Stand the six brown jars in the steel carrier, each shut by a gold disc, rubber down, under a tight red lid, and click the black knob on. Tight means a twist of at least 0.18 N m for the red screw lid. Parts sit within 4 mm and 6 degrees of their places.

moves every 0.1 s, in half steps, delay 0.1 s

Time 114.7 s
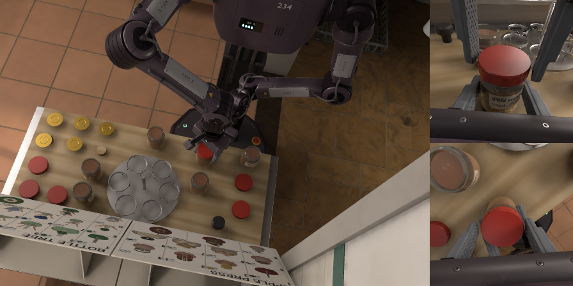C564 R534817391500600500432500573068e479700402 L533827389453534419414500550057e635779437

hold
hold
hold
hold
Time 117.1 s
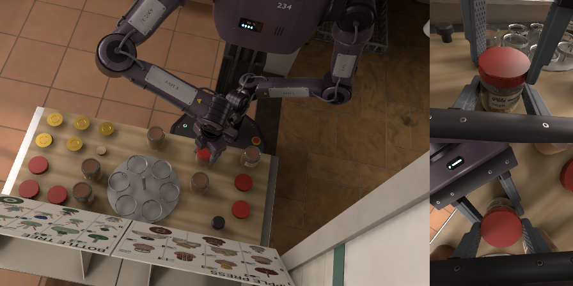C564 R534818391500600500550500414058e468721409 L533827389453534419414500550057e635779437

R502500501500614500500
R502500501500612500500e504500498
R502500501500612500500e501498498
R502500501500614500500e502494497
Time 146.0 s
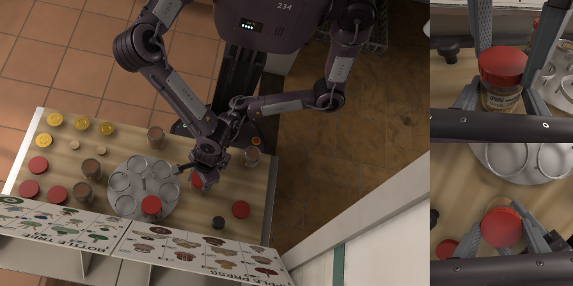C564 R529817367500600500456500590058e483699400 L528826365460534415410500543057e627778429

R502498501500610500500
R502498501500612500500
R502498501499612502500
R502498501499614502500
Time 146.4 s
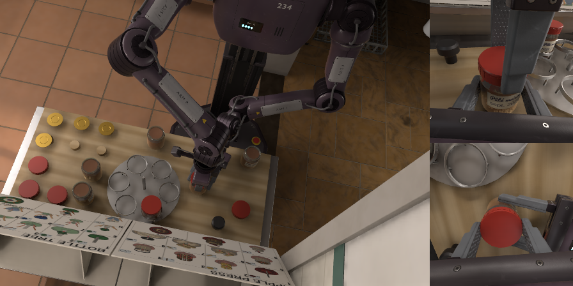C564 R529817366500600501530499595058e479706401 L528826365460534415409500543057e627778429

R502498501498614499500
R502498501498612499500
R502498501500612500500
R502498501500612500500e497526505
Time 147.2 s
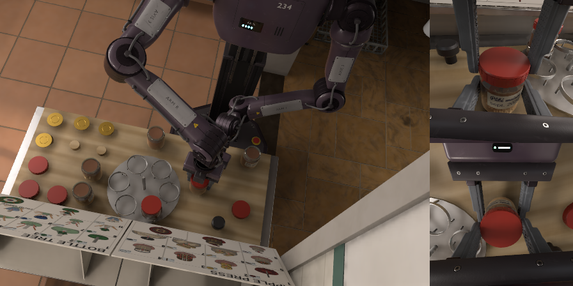C564 R529818366500600500590500456058e474720405 L528826365460534415410500543057e627778429

R503498502500612500500e501512503
R503498502500614500500e500500500
R503498502500614500500e505498496
R503498502500612500500e504500498
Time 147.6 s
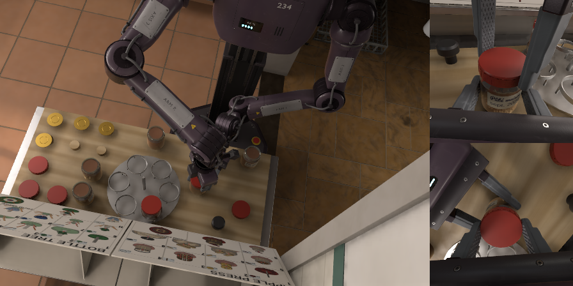C564 R529818366500600500526500403058e473723407 L528826365460534415409500543057e627778429

R504498500500612500500e504500498
R504498500500614500500e503500499
R504498500498614499500e504500498
R502500501498612499500e500500500
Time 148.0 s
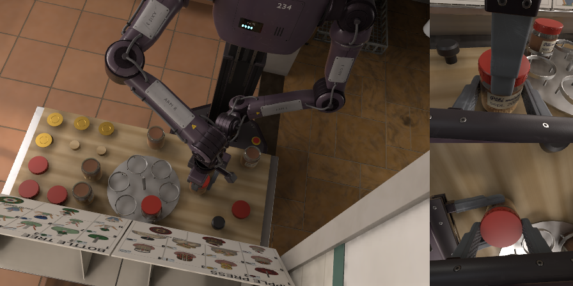C564 R529818366500600500444500417058e473723406 L528826365460534415409500542057e627778429

R502500501500614500500e503504499
R501500498500610500500e504500498
R502500501498572499500
hold
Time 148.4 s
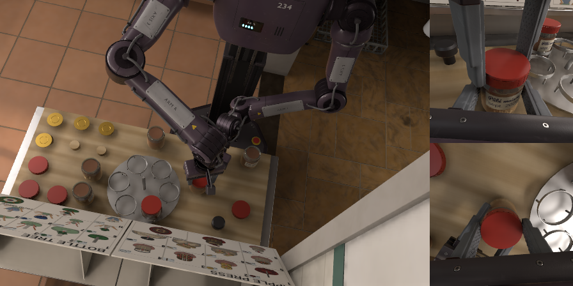C564 R529818366500600500401500483059e473723406 L528826365458534416411500545057e628778428

hold
hold
R501500506502504501500 L502500501500496500522
hold
hold
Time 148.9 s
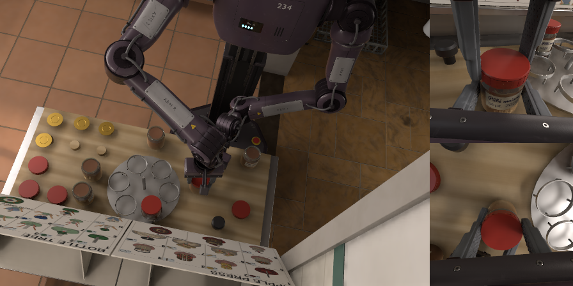C564 R529818366500600499400500495058e473723406 L528826365458534416410500544057e628778428

hold
hold
hold
R502490504 L510488518
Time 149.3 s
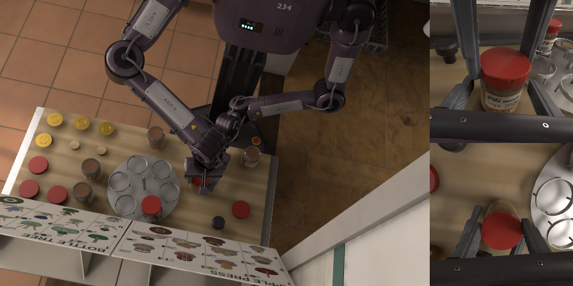C564 R529818366500600500400500497058e473724406 L528827365459534415410500543079e627778428

R502474504e500480496 L526472549
R497456501500498500500e497462493 L536454572500504500500
R487450499500496500500e490452496 L533440579499514502500
R471456494500494500500e486446500 L537436573499522502500
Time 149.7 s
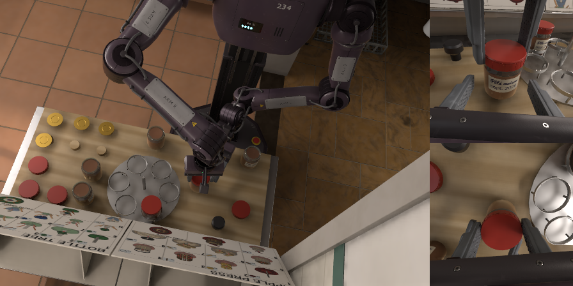C564 R529813366500600500400500496058e472719406 L532821374459535416410500544079e633778431

R451468484500492500500e478458510 L553438563500524500500
R437480480500490500500e474476515 L569448552498524499500
R432490481499490502500 L584462543497526501500
R433498482499490502500 L592478534499526502500
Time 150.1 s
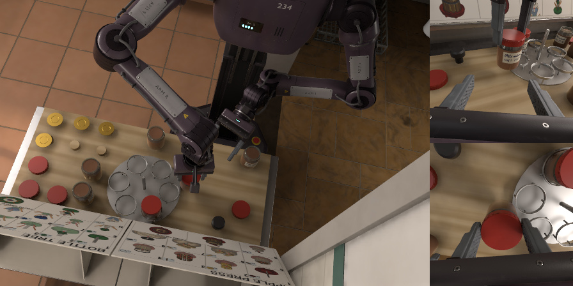C564 R519806363500600500400500490058e467711408 L543808388445535424419500559079e654771430

R440506484500490500500 L599492526499526502500
R455506489500492500500 L601508520499524502500
R478504498 L597526515500520500500
L586542513500514500500
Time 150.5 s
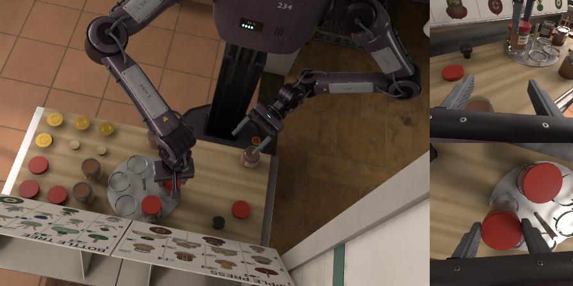C564 R506807359500600500401500483058e463710411 L564807394431534436432500573079e678750428

L568554512
R501496503 L543546510
L517522506
hold
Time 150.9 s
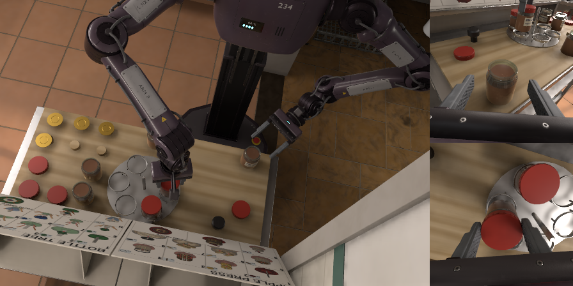C564 R506808359500600500402500483058e462710412 L579817396427534440436500577079e683742430

hold
hold
hold
L501498503
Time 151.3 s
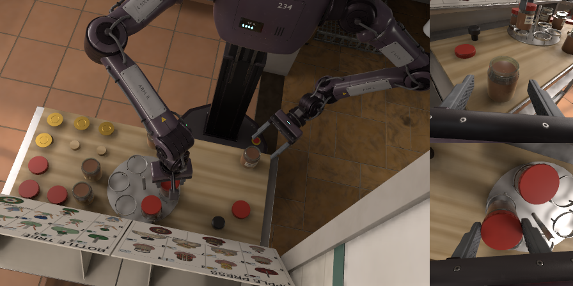C564 R505808359500600500401500483058e463710412 L580817396428534440436500577079e683742431

L500498504
R500496504 L498498503
hold
hold
hold
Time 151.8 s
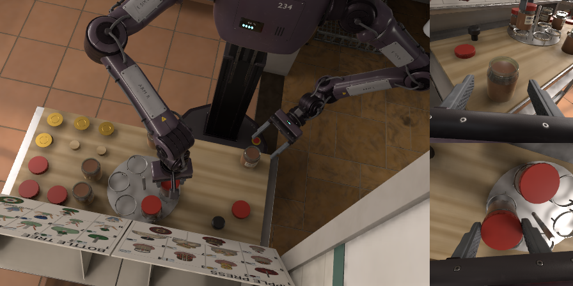C564 R506808359500600500401500483058e462710412 L580817396428534440436500577079e683742431

R498506499 L486514496
R498514496 L473528490
R498518496 L471530487
R498518499 L475524484
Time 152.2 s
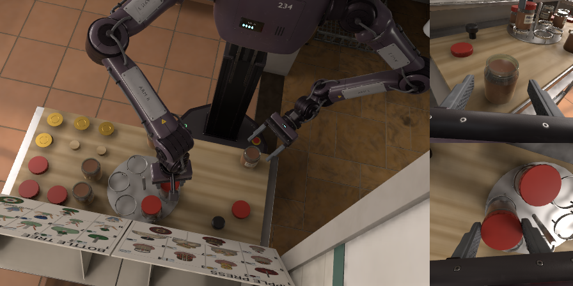C564 R505810358500600500401500483058e463711411 L576821395428534440436500577079e681746430

R499520502 L478520486e479522485
R500522504 L481516488
R501520503 L485512491
R501516503 L488508493
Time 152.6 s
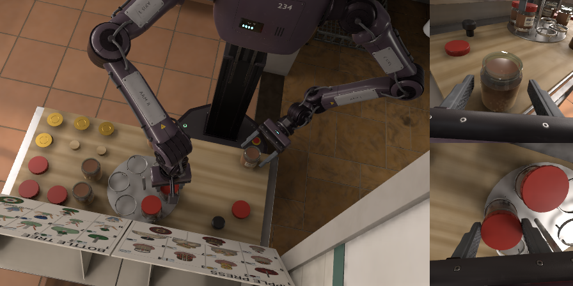C564 R505815358500600500401500483058e464714411 L571825391428534440436500577079e677751427

R501508503 L493504496
L497500501
hold
hold
R499502502500500500515 L501500503500500500465
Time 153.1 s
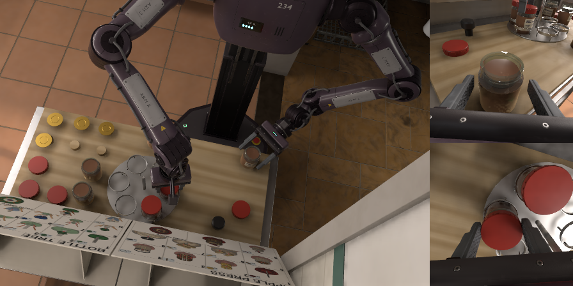C564 R505817358500600500401500483058e465715410 L570826390428534440436500577079e675753427

hold
hold
L500498500
R501500503
hold
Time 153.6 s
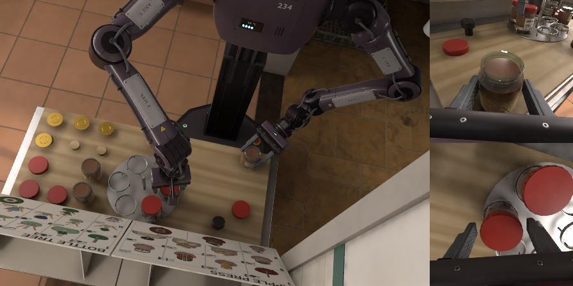C564 R505817358500600500401500483073e465715410 L570827390428534440436500577057e675753427

hold
hold
R499484502e501488498 L492486502
R499460502e498474499 L479466499
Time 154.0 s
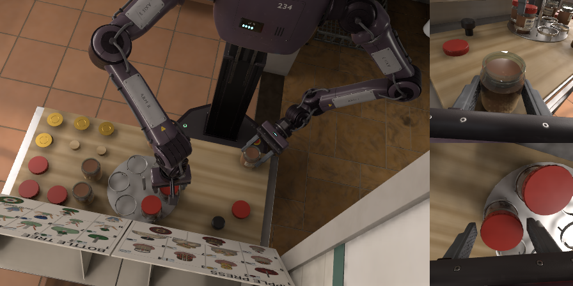C564 R505817358500600500401500483073e465715410 L570826390428534440436500577057e675752427

R495452523500488500500 L459460494
R487464558500468500500 L434474489
R473480582500454500500 L414488487
R453490584500448500500 L409496484
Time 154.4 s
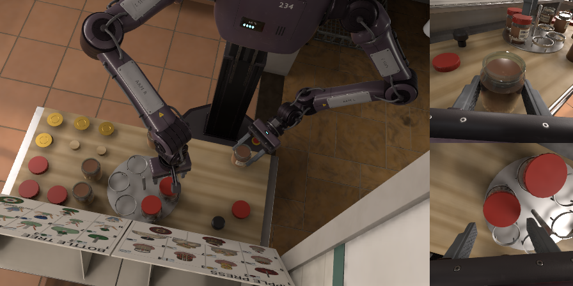C564 R504809366500600500406500467073e460709414 L559820388428534440436500577057e672754425

R439500580500448500500 L411504485
R436506573501448498500 L415510485e434546480
R432508571500446500500e456488571 L421512484e434542480
R430510567500446500500 L430516487
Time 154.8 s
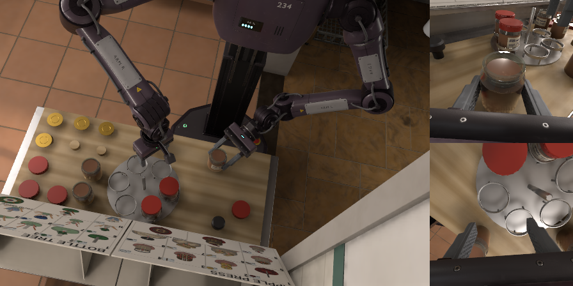C564 R490809382500600500426500433073e447707429 L539822384428534440436500577057e659764421

R430512563500446500500 L453516492
R429516562502448501500 L482516498
R427518561502446501500 L499512502
R428522559500446500500 L505506503
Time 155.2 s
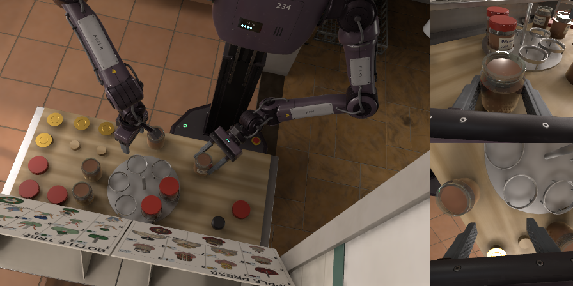C564 R474812396500600500458500409073e438706447 L531826382428534440436500577057e649769420

R429526557499446502500
R429532557499446502500e491520572 Le498500499
R435536552500450500500
R444538548500456500500
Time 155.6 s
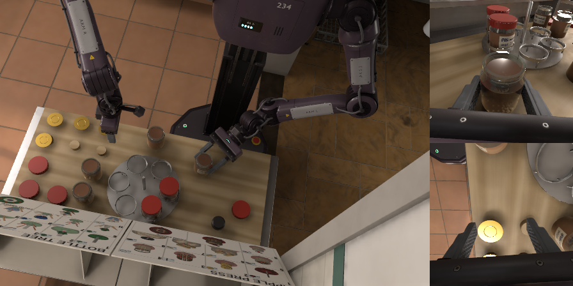C564 R458819408501600500498500400073e435709464 L531827382428534440436500577057e649770420

R464528532499466502500
R486512515
hold
R504498500500500500500
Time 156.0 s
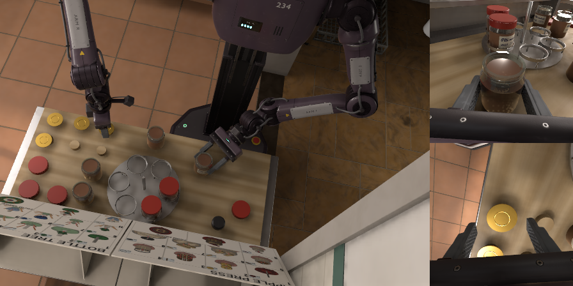C564 R451824413500600500517500401073e435710470 L531827382428534440436500577057e649769420

hold
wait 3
R503498499
hold
hold
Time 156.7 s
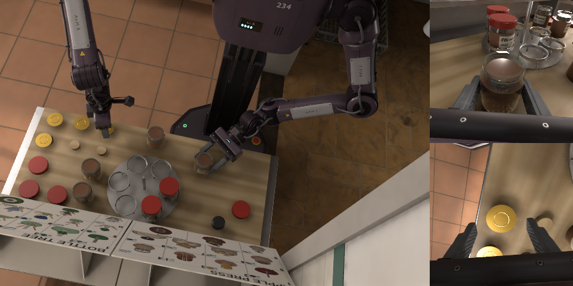C564 R451824413500600500517500401073e435710470 L531827382428534440436500577057e649769420

hold
R505514503
R508530503
R505528503
R503520502
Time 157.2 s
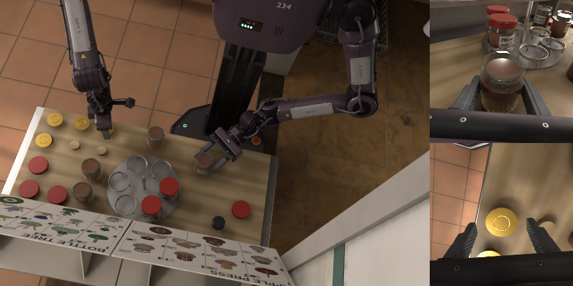C564 R452828413500600500517500401073e435711468 L531827382428534440436500577057e649769420

hold
hold
R502498501
hold
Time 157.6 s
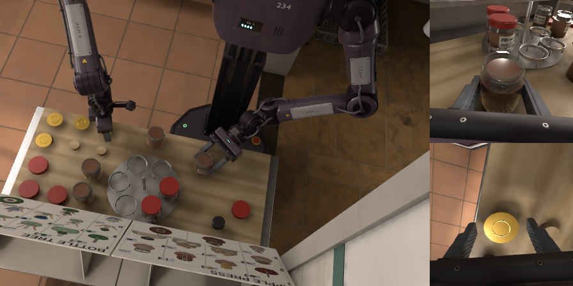C564 R452831413500600500517500401073e435711466 L531827382428534440436500577057e649769420

R503498502500500500463
hold
hold
hold
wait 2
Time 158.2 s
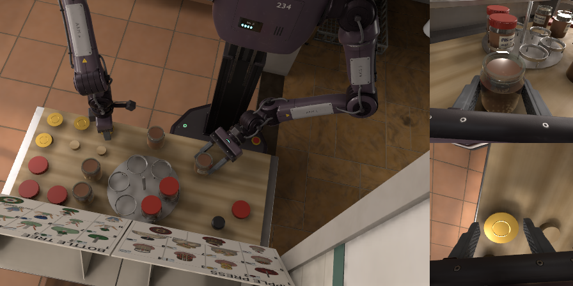C564 R452831413500600500517500401057e435711466 L531827382428534440436500577057e649769420

hold
hold
R502494501
R511468497500490500500
R526442492500476500500
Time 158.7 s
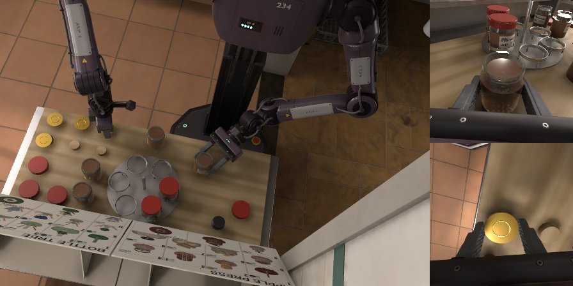C564 R452830413500600500517500401049e435711466 L531827382428534440436500577057e649769420

R547434485499460502500
R568438478500450500500
R582448471502444501500
R588460468502444501500
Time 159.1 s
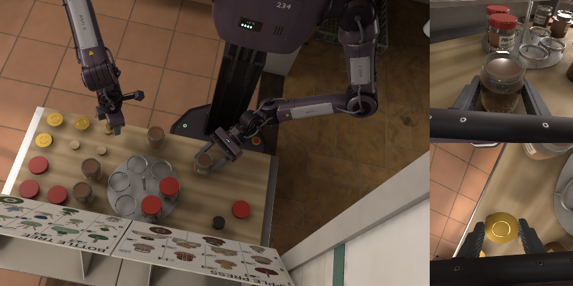C564 R461817410500600499543499410049e435709467 L531827382428534440436500577057e649769420

R592472465500444500500
R594478466500444500500
R594484469500444500500
R596488467501444498500
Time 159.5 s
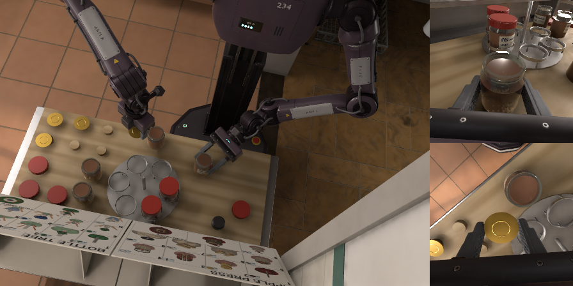C564 R481811402499600500577500436049e437709451 L531827382428534440436500577057e649769420

R596492467501444498500
R597494466498444499500
R597498466498444499500
R597500466500444500500e566498409
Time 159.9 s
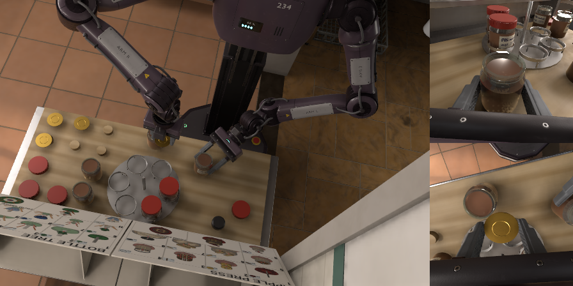C564 R501809395500600500597500475049e445709431 L531827382428534440436500577057e649770420

R597502466500444500500
R594506466498446499500
R587508469498450499500
R574508475500456500500
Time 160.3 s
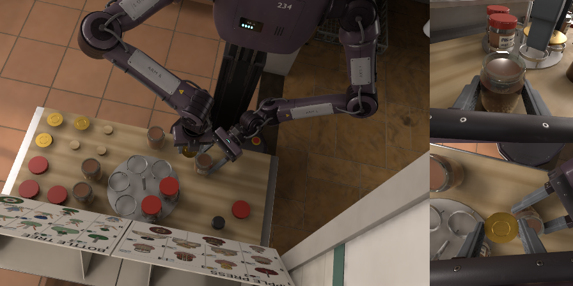C564 R522810387500600500599500517049e461710413 L531827382428534440436500577057e648769420

R543504487500474500500
R514500497498492499500
hold
hold
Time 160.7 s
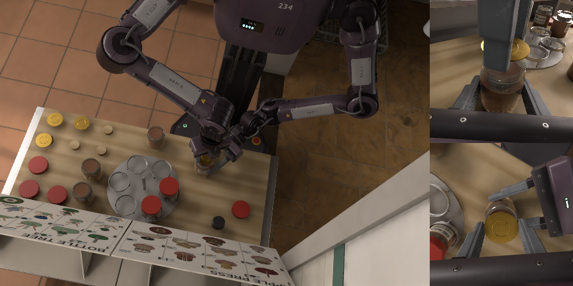C564 R533811383500600500593500537049e470711406 L531827382428534440436500577057e648769420

hold
hold
R499500502
R496500502
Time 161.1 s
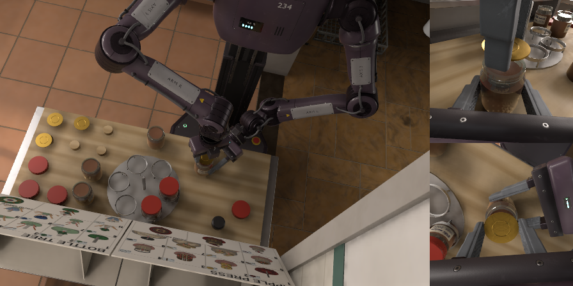C564 R532811383500600500593500537049e470711406 L531827382428534440436500577057e649769420

hold
hold
hold
R503510502
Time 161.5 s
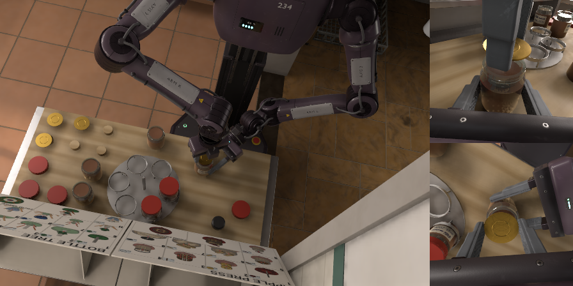C564 R532811383500600500593500537049e469711407 L531827382428534440436500577057e649769420

R505522503
R503522502
R501516503
R501508503
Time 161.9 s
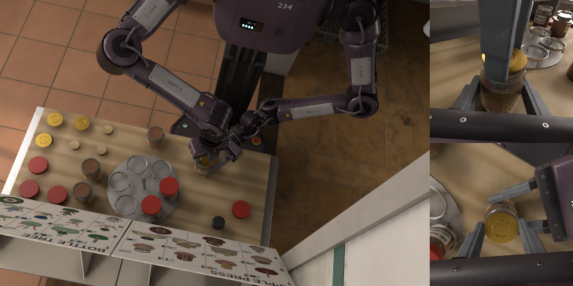C564 R532815383500600500593500537049e471713406 L531827382428534440436500577057e649769420

hold
hold
R501504503502500501525
hold
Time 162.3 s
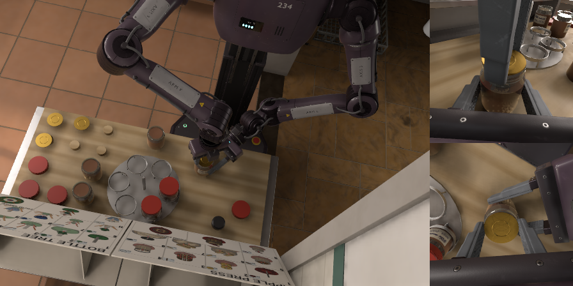C564 R532816383500600500593500537049e471713406 L531827382428534440436500577057e648769420

R501504503500500500500
hold
hold
R501504503
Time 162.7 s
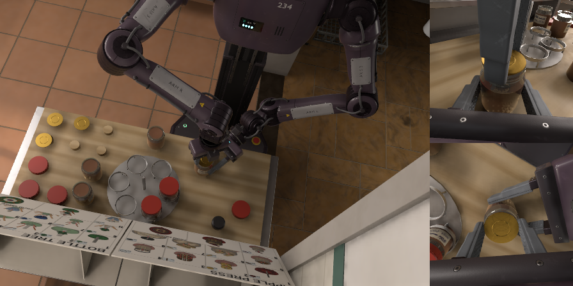C564 R532816383500600500593500537056e471713406 L531827382428534440436500577057e649769420

hold
hold
R506486494
R519466481500498500500
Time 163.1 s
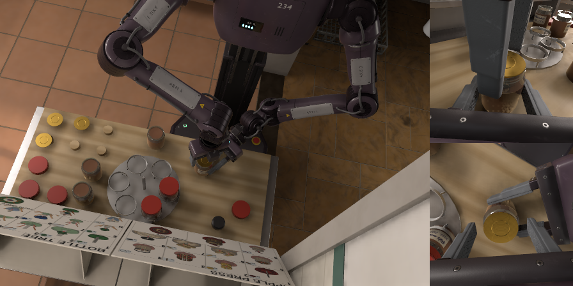C564 R533816383500600500593500537074e471714406 L531827382428534440436500577057e649769420

R536470461500496500500
R553496441500492500500
R565518430500492500500
R566528428500492500500e597514466
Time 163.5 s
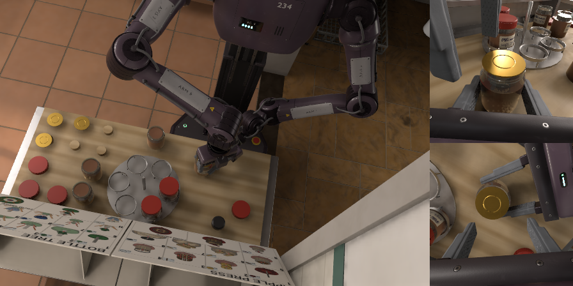C564 R540812375500600500591500540074e479712402 L531827382428534440436500577057e649769420

R565534430500492500500
R563536429497492501500
R561536432498492499500
R556536436498492499500
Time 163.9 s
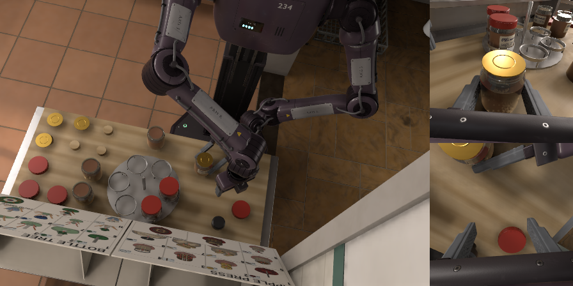C564 R554820358499600501589500546074e501716396 L531827382428534440436500577057e649769420

R541526453497494501500
R520510479
hold
R493500503498500499500
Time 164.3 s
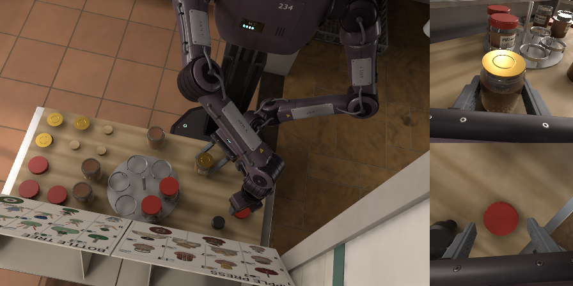C564 R564825348499600501587500550074e519722397 L532827382428534440436500577057e649769420

hold
R498510503
R499530502
R497538501
